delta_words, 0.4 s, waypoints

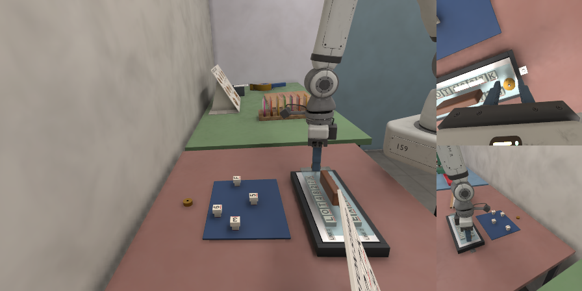R 247 334 648, 0 100 0, 35 0 94, 38. Base. Camera 397, -3 37 93, 100 9 0

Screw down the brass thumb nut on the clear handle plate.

R down 1 tipaway 0 close 38
